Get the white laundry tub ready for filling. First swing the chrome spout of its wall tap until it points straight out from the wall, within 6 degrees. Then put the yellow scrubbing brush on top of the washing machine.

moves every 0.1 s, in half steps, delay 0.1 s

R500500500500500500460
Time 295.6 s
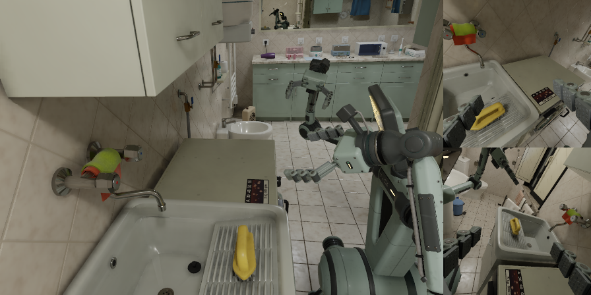C526 R570578493458532415410478537116e601639572 L541578399437540566557466575116e585628317

R489504493499502498460
R472510484501506497460
R450520470501512496500
R432528459500516494500
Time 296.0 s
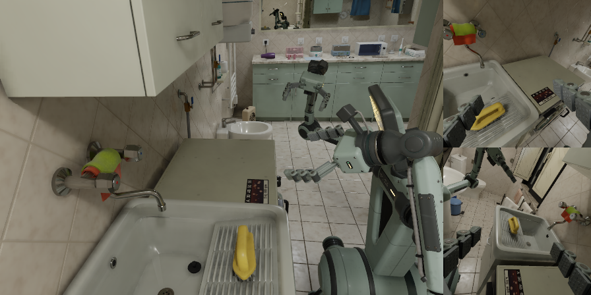C526 R565579491455533417411479540115e600639572 L541578399437540566557466575116e585628317

R418532453499518492460
R413534450499520492460
R410536449499522492469
R412534449499522492500
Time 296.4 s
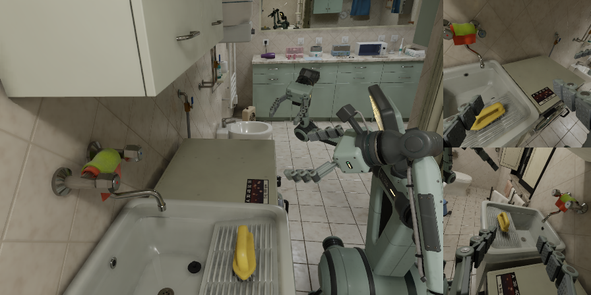C526 R547587480447536424416485552067e594638568 L541578399437540566557466575116e585628317

R409534447499520492500
R410536449500520494500
R410534449500520494500
R412534449499520492500
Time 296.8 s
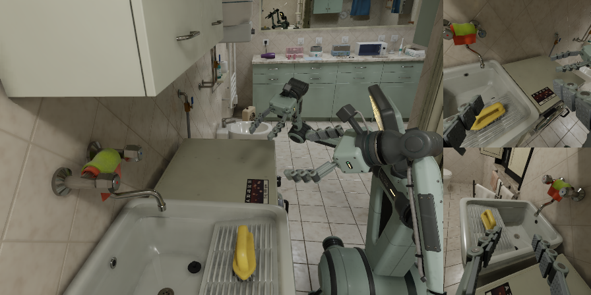C526 R527595468438541433424489564058e585637560 L541578399437540566557466575116e585628317

R412534449499520492500
R410534449500520494500
R410536449500520494500
R410536449500518494500
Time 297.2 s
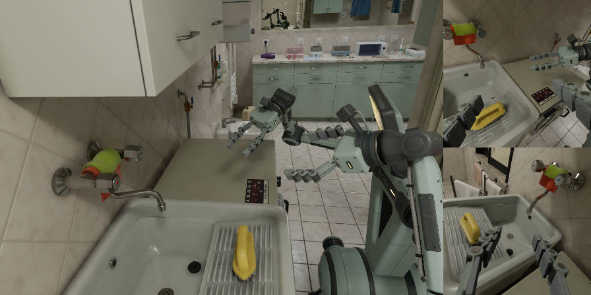C526 R507602457432545442433494574058e575634549 L541578399437540566557466575116e585628317

R410534449500518494500
R412534449500520494500
R412534449500520494500
R410534449500518494500
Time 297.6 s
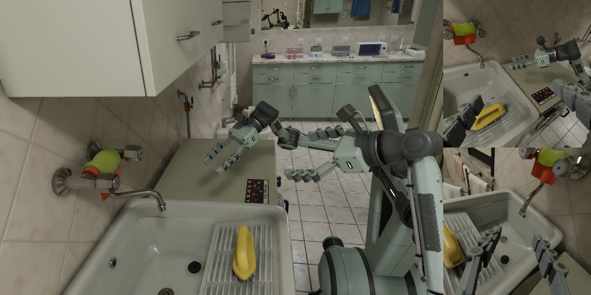C526 R488610445428550452443497582058e567632534 L541578399437540566557466575116e585628317

R410536449500518494500
R413540450500516494500
R416542454499512496500
R419546459499508498500
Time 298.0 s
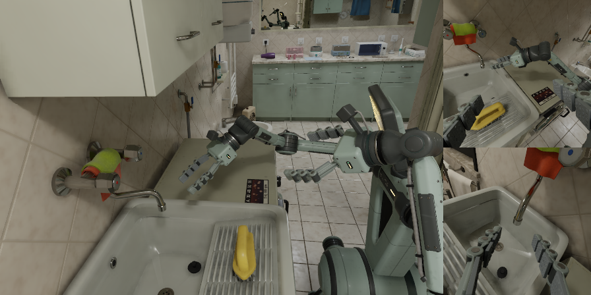C526 R468618434426554461453500588058e561629516 L541578399437540566557466575116e585628317

R430544466500506500500
R443538474
R458530482
R468524485
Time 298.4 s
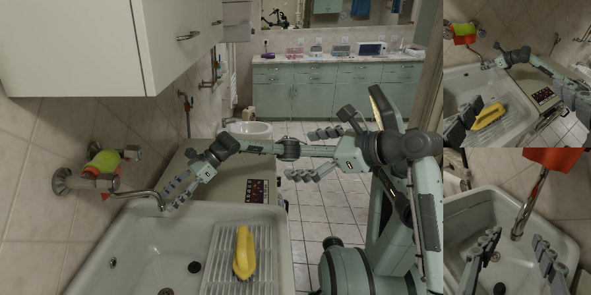C526 R454627426425555463456500590058e559628501 L541578399437540566557466575116e585628317

R478516490
hold
hold
hold
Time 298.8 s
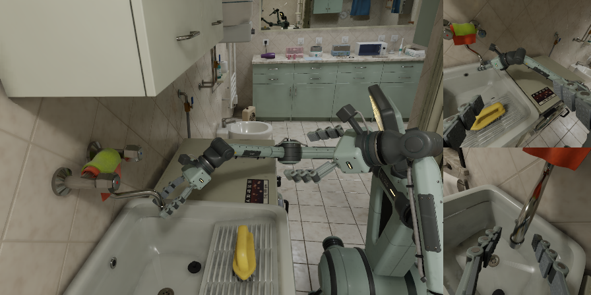C526 R450630424425555463456500590058e559628496 L541578399437540566557466575116e585628317

R500500500500500500463
hold
R500500500
hold
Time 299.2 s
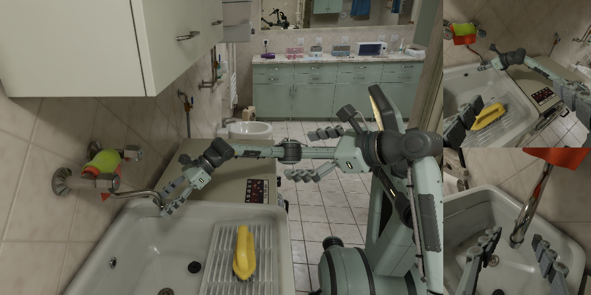C526 R450630425425555463456500590058e559628496 L541578399437540566557466575116e585628317

hold
hold
hold
hold
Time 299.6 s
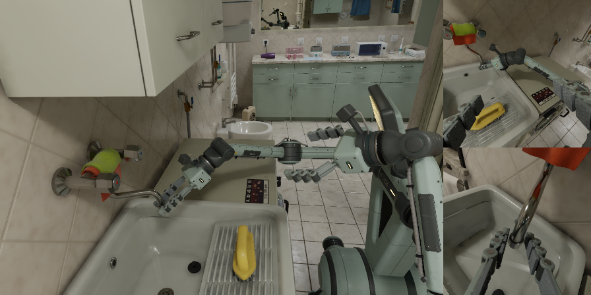C526 R450630425425555463456500590024e559628496 L541578399437540566557466575116e585628317

hold
R500500494500502500500
R504500480500506500500
R504500467500508500500
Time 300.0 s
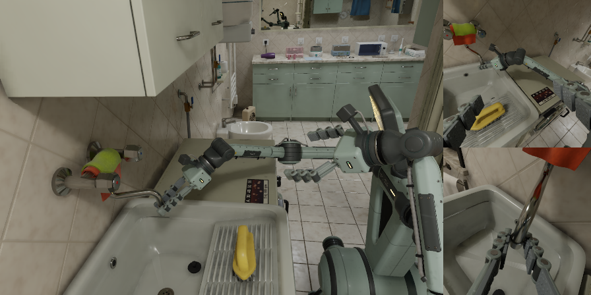C526 R450630424424555464457500590023e559628495 L541578399437540566557466575116e585628317

R504498461500510500500
R502498461498510501500
R500498462499508503500
R500498466501508502500
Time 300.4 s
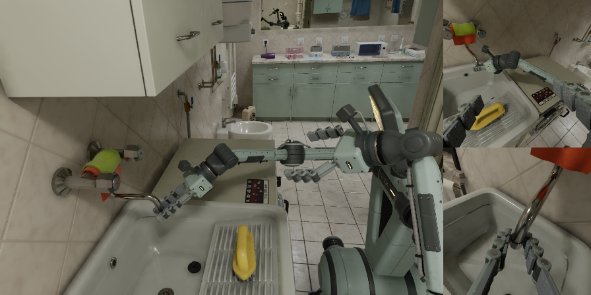C526 R451630416422554470465500594023e559626488 L541578399437540566557466575116e585628317

R499498471500508500500
R500498481
hold
hold
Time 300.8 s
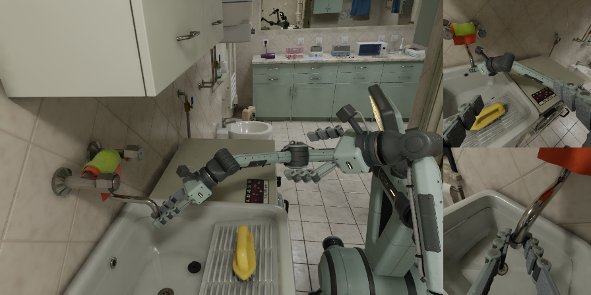C526 R451630411420554474469500595023e561623480 L541578399437540566557466575116e585628317

hold
R503498497500500500517
hold
hold
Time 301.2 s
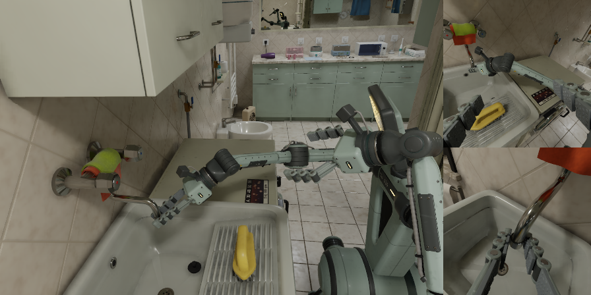C526 R451630411420554474469500595023e561623479 L541578399437540566557466575116e585628317

hold
R499502503
R499502503
R503498503500500500526
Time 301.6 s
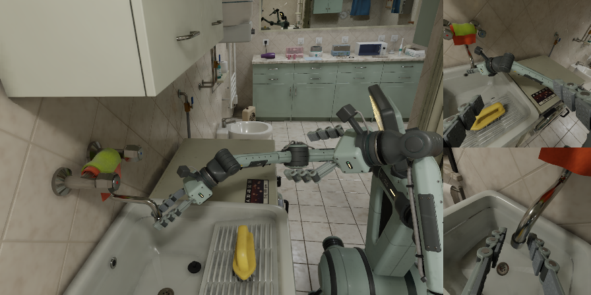C526 R451630411420554474469500595040e561623479 L541578399437540566557466575116e585628317

R516488505
R531478513
R552464519e493508555
R568458522502496499500
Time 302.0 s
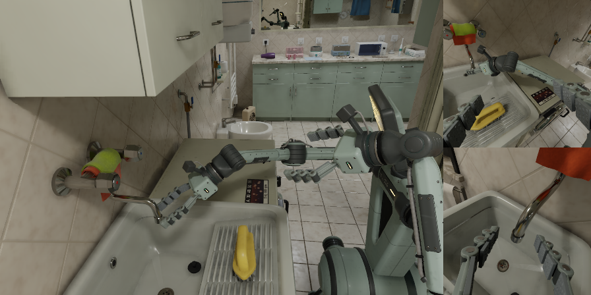C526 R456626413420554474469500595066e560624485 L541578399437540566557466575116e585628317

R580462518506488498500
R578472513510480497500
R564490503513472496500
R551506494516468497500
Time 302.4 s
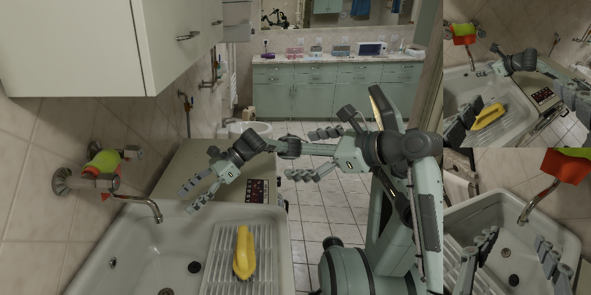C526 R473619416423556468459495591066e559625499 L541578399437540566557466575116e585628317

R544510492514468498500
R544510492513468496500
R544512492515468495500
R542512493514468498500
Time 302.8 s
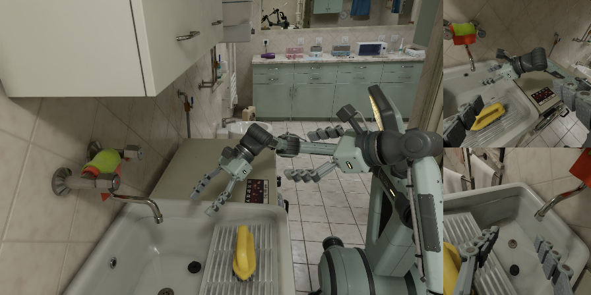C526 R483621415433561457438487577066e559626505 L541578399437540566557466575116e585628317

R544510492514468498500
R544510494514470498500
R544510494514470498500
R542512495516468497500
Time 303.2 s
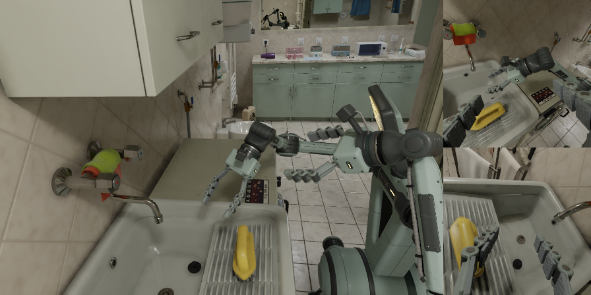C526 R493624413445567450422480559066e560627509 L541578399437540566557466575116e585628317

R542510493516468497500
R544510492514468498500
R546510493514468498500
R542510495514470498500
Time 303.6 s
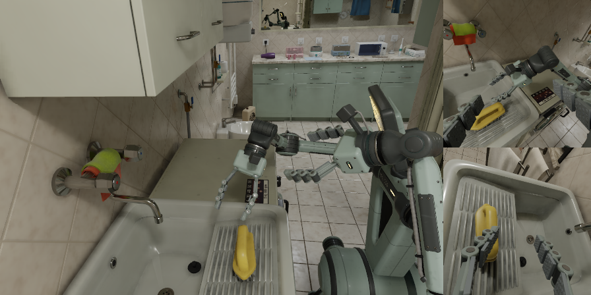C526 R503626412459574446410476535066e560627509 L541578399437540566557466575116e585628317

R540510493514472498500
R536510495511474496500
R527506498508482498500
R516504499506488498500
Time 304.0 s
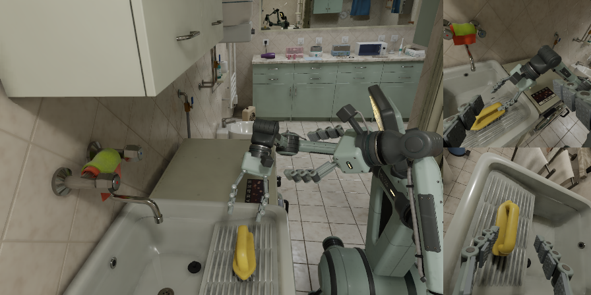C526 R510628411470579446404475515066e560626509 L541578399437540566557466575116e585628317

hold
hold
hold
R499502498
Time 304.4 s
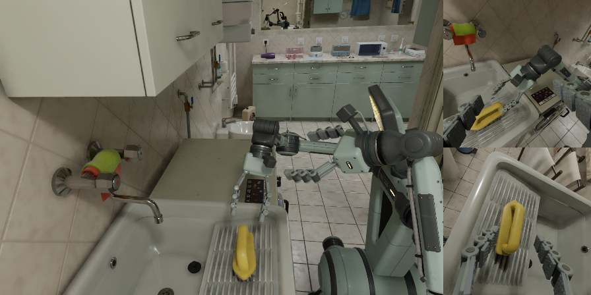C526 R513628411474580446404475509066e560626508 L541578399437540566557466575116e585628317

R497512490
R493524483501500502500
R489534478
R488540475
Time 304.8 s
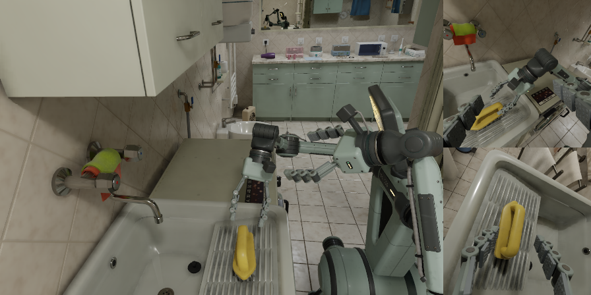C526 R512631409474580447404475509066e559627507 L541578399437540566557466575116e585628317

R487540473501500502500
R486540475e497526478
R489532480e498524482
R493522485e499510490 Le505498496
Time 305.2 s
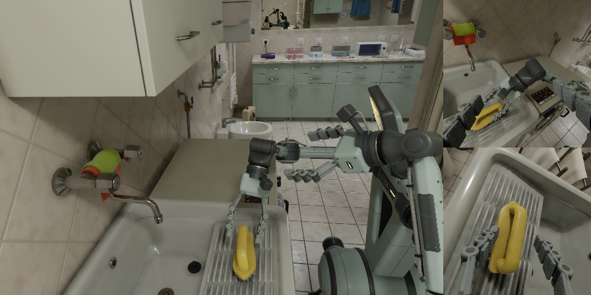C526 R509641403473580447404474509066e559631503 L541578399437540566557466575116e585628317

R498510492501502502500
hold
hold
R498500501500500500460
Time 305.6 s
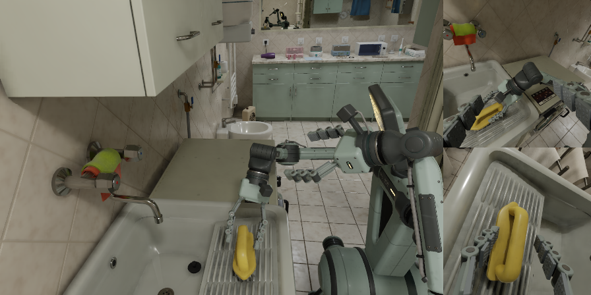C526 R508643401472580448404473510066e559633501 L541578399437540566557466575116e586628316

R500498500500500500460
R500498500500500500460
R500500500
hold
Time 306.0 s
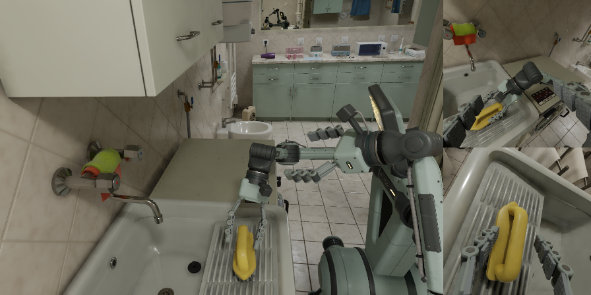C526 R508643401472580448404473510065e559632501 L541578399437540566557466575116e585628317

R500500500500500500460
R500500500500500500462
hold
hold
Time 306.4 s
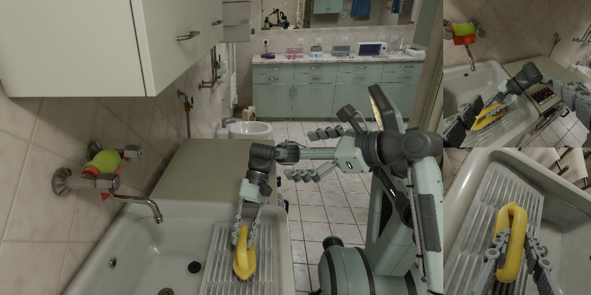C526 R508643401472580448404473510026e559632501 L541578399437540566557466575116e585628317

hold
hold
hold
hold
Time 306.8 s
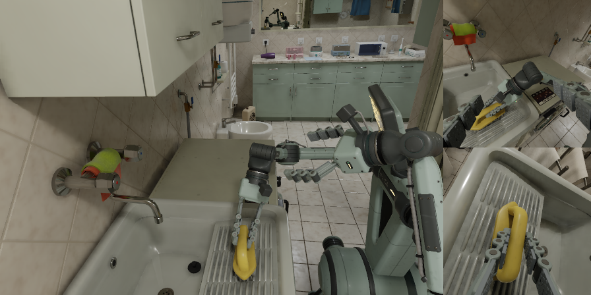C526 R508643401472580448404473510025e559632501 L541578399437540566557466575116e585628317

hold
R500480500
R500454500
R499426504
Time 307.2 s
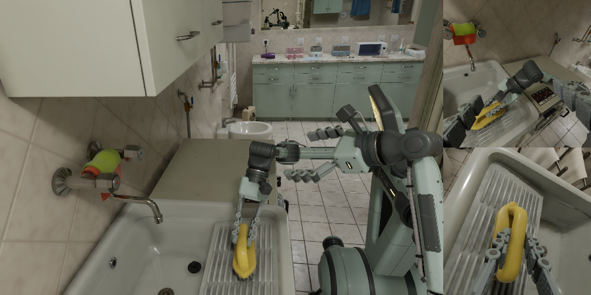C526 R508640401472580448404473510025e559631501 L541578399437540566557466575116e585628317

R500410513500504500500
R497418543501512502500
R492438574501520504500
R487466597501526504500
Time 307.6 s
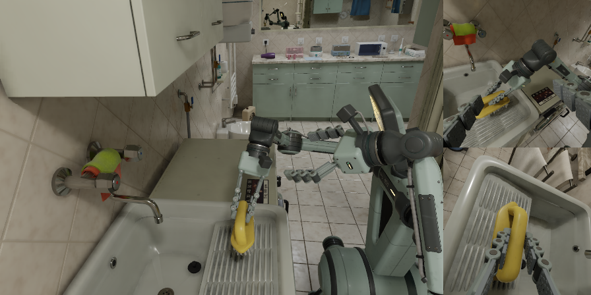C526 R507623408468580450405472516025e560620501 L541578398437540566557466575116e585628317

R488492605503528503500e509506573
R488504607503528503500
R487506609503528501500
R487506609503530501500
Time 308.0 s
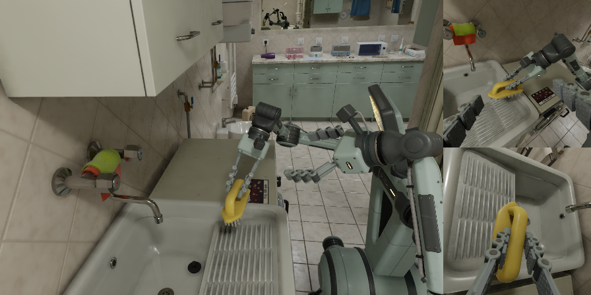C526 R504620431456580459412469535025e562620517 L541578399437540566557466575116e585628317

R489506609503530503500
R489506609505530503500
R487504609504530501500
R487504609503530501500
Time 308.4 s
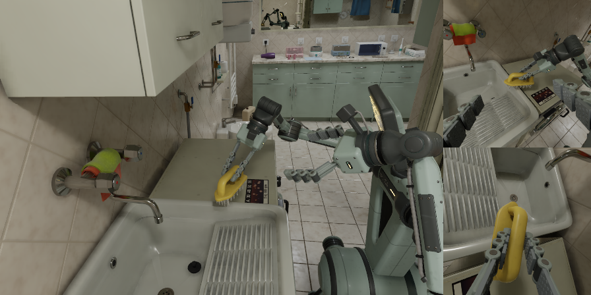C526 R502622455446579472423466554025e567622533 L541578399437540566557466575116e585628317

R489504609503528503500
R489506609503528503500
R489506609503530503500
R489510609503530503500e529516543
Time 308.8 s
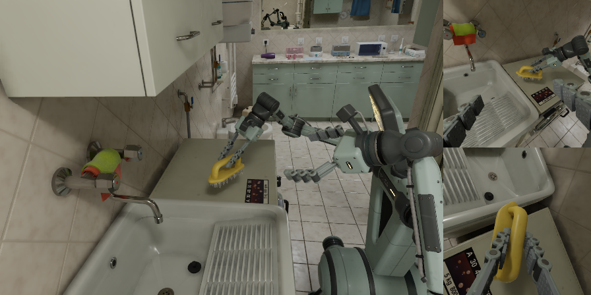C526 R499623477440578485435463567025e573623545 L541578399437540566557466575116e585628317

R490516606503528503500e531518543
R490534600503528501500
R491552589503526501500
R494570565503518501500
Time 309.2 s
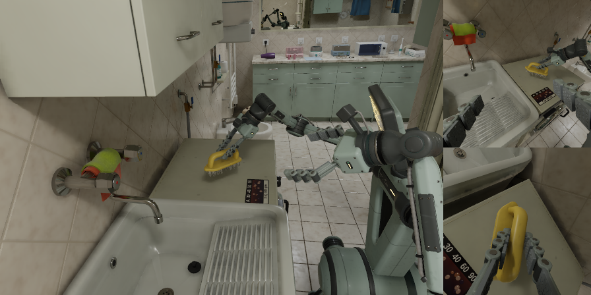C526 R497627500436577500452461579025e581627555 L541578399437540566557466575116e585628317

R495576544503512501500
R499564521
R500544506
R500520500
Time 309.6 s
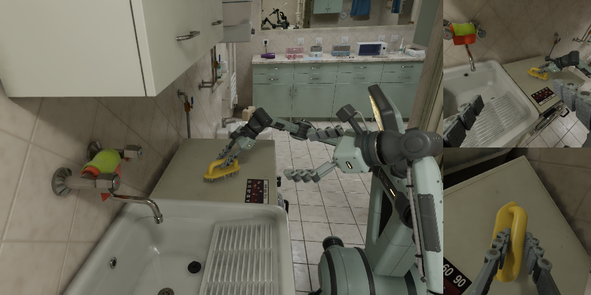C526 R496644511436577508461459583025e586635562 L541578399437540566557466575116e585628317

hold
hold
R502506499
R500516500
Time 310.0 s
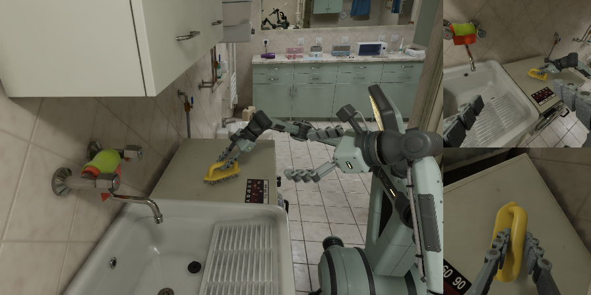C526 R496645511436577507461459583025e587636562 L541578399437540566557466575116e585628317

R500520500
R500516500
R500508500
hold
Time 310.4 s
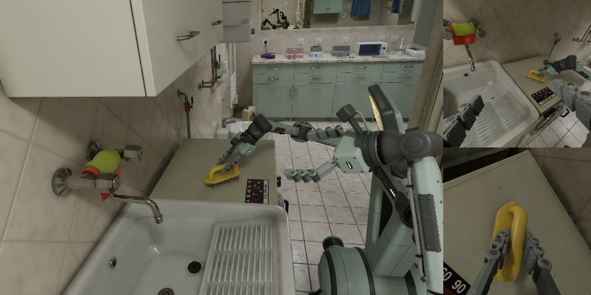C526 R496649511436576508461459582025e588638563 L541578399437540566557466575116e585628317

hold
R500500500500500500500
hold
hold
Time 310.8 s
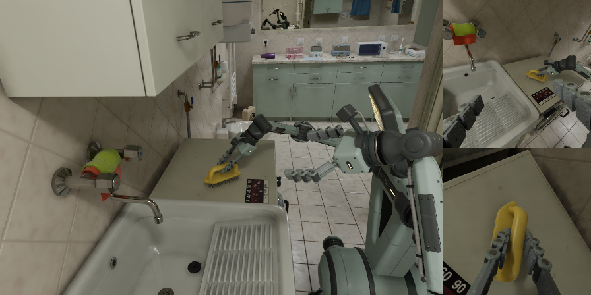C526 R496649511436576508461459582025e588638563 L541578399437540566557466575116e585628317

hold
R500500500500500500521
hold
hold
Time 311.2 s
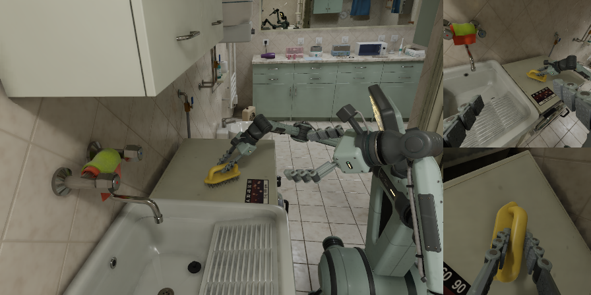C526 R496649511436576508461459582025e588638563 L541578399437540566557466575116e585628317

hold
hold
hold
R500500500500500500534
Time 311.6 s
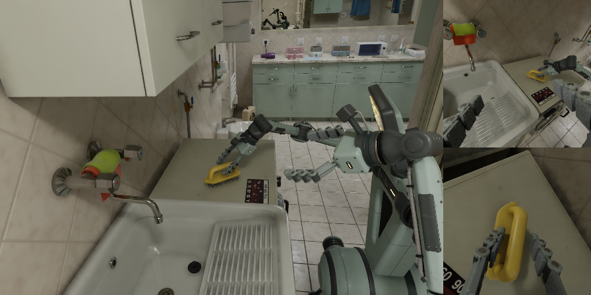C526 R496649511436576508461459582046e588638563 L541578399437540566557466575116e585628317

R510488499
R525474498
R542450495
R556432492
